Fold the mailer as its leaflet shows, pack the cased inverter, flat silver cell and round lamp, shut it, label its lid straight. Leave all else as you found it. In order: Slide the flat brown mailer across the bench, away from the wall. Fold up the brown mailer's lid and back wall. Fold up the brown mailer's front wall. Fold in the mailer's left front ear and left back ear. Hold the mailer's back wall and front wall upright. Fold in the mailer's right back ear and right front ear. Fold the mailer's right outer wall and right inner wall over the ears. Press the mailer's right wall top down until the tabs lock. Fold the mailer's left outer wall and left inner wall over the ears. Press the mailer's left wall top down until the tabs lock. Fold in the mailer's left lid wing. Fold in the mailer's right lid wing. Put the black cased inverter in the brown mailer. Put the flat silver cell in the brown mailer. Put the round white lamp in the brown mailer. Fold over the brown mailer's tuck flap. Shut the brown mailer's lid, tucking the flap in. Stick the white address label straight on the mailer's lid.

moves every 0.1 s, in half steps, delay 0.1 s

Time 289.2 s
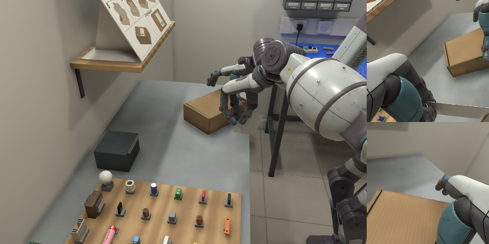C534 R539644516473595485453500588119t521456631i530659632m506660632e654651548 L541629448500600500585500447000t521462652i529445652m506441654e610588330

R497480505503490499500t500511509i500489509m500489509 L503484507501498505500
R498484508503486499500t500512510i500489510m500489510 L504468512503496511500
R497486510503484499500t500511507i500488509m500489509 L510464522505492519500t500498500e498504503
R497488510503482499500t500507505i500488508m500489508 L514472532505488526500
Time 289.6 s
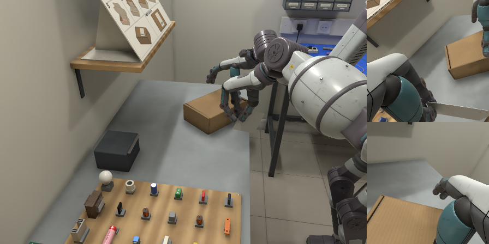C534 R538640518475596485446498584119t521469642i530646643m506647644e652650552 L541624450495600501586505449000t521462652i530445652m506441654e610588330

R495492511503480499500t500504502i500488507m500488507 L518482539505486534500t501497500
R494494513504478498500t500502502i500489507m500488507 L519488542506486536500t501496499i500497501m500501500
R493496512505476499500t500502501i500489505m500489504 L520494545507486539500t501496499
R493496515505474499500t500504502i500489503m500489502 L515498544506484541500t501495499i500499501
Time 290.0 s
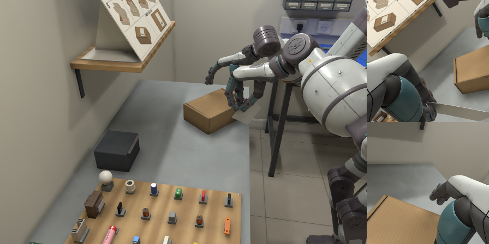C534 R537638520478596485434497575119t522476646i530632652m506633653e652648559 L543620458471596504587527458000t521461652i530445652m506441654e612599336

R493496515505472499500t500507504i500490502m500489501e503484549 L511502544505484543500t501495499m500501499
R493494515504472498500t500509505i500492500m500490500e502482550 L508504545503486542500t501495499i500501500
R493494515503472499500t500511505i500492500m500490500e501482548 L506506544500488542500
R493496515503472499500t500512503i500491500m500490500 L503508542500488542500i500503499
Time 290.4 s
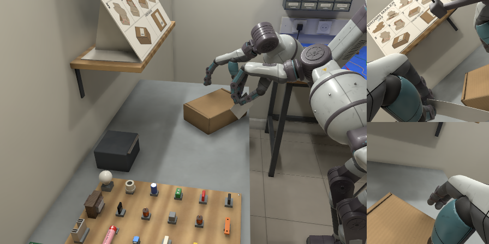C534 R536637522482597485422495563119t521482650i530620655m506621654e652645566 L544620466448585503580550467000t522459652i530442653m506442653e615612344

R493498515505472499500t500511502i500490500m500489500 L499512539499488544500e526566553
R492496514505472499500t500508500i500489500m500489500 L498512538499488544500e524556552
R493496515505472499500t500508500i500489500m500489500 L494514541497488543500e521554555
R493496515504474498500t500509500i500489500m500489500 L494514545497488543500e516552561
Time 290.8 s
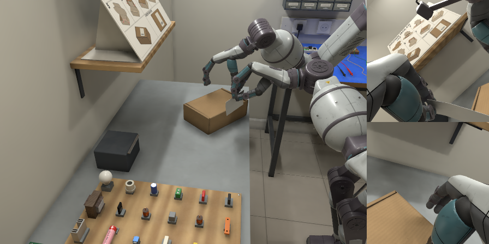C534 R535637525486598486411494546092t522496653i530608655m506608654e652642575 L543620474425566497564572474000t522459652i530443653m506443653e620625355

R493496515504474498500t500510500i500489500m499489500 L491512553496488542500e508552572
R493496515504472498500t500511500i500489500m499488500 L490510562495486539500e499550586
R493498515504472500500t500511500i500489500m500488500 L488508574494482534500e491550604
R492496516504472500500t500512500i500489500m500489500 L487502583492480528500e483544621
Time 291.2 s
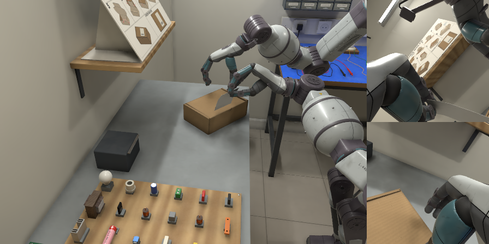C534 R534636528490599487404494527067t522507653i530595655m506594654e651637583 L541621483410542488544587477000t522459652i530443653m506443653e622636370

R493498515504472498500t500512500i500493500m500495500 L486496592491480515500e481540631
R493496515504472498500t500512500i500495500m500496500 L487492595491480506500e484532635
R494496513504472498500t500511500i500496500m500497500 L487494588495482501500e486522627
R494496513505472499500t500511500 L488502574496484500500e489514606
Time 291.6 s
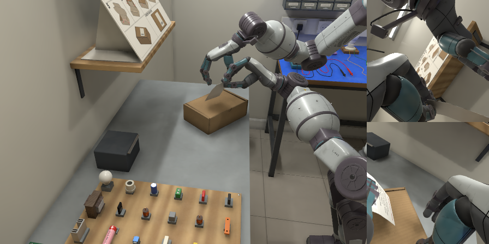C534 R532635531493599489400494507043t522521653i530584655m506584654e651632591 L538620501408529473535591477000t522459652i530443653m506443653e618644396

R494496513505472499500t500503500i500499500m500500501 L492508549
R493496512504474498500t500502500i500497500m500498500 L494508522498496499500t501497499
R493494512504474498500i501500500m500499500 L497504505
R494496513505472499500t500505500i501500500
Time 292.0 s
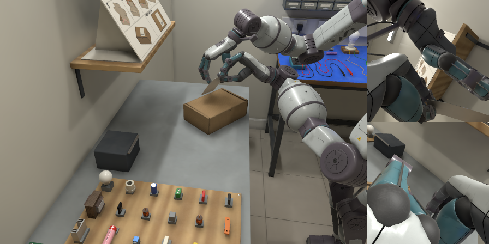C534 R531634534496600492401495487033t522529653i530581655m506582655e649627597 L536621512411528465537590478000t522459652i530443653m506443653e617646412

R493496515504472500500i500501500 L500500500
R493496515504472498500t500502500i499499500
R494496513504472498500t500504499i499497499m500498499 Li499503499
R492494514505472499500t499500500i500500499m500501500
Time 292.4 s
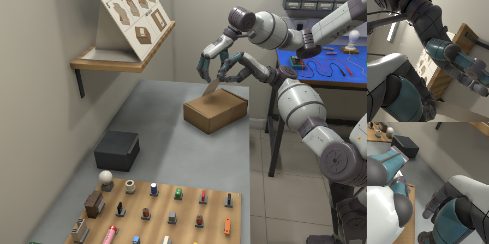C534 R530634537498600496406497467028t522533653i530581655m506581654e647622602 L536621512411528465537590478000t522459652i530443653m506443653e617646412

R494498513505472499500t500502500i500501500m500501500
R494496513504476498500
R498498508501484498500
hold
